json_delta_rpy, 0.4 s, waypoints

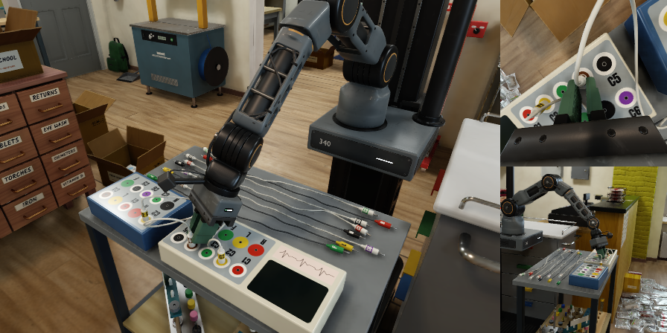R 668 -79 915, 41 -18 -89, -39 -92 1, 11. Base. Camera 1004 283 1372, -69 -50 -53, -59 81 1

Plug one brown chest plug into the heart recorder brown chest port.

{"arm": {"position": {"x": -0.2, "y": 0.1, "z": -0.2}, "rotation": {"roll": -0.1, "pitch": -0.1, "yaw": 0.1}, "grip": 0.23}}
